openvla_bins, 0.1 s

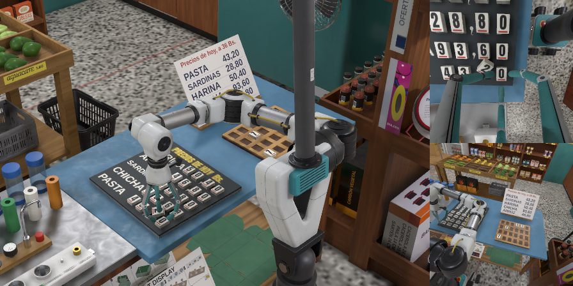R -170 226 2002, -1 82 57, 24 56 -80, 39, tips 0 -26 200, 22 14 200, -22 13 200. Base. Camera 1383, 1 -82 -57

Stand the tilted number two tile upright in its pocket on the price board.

127 126 130 134 125 117 57 128 128 128 128 127 128 128 128 128 128 128 128
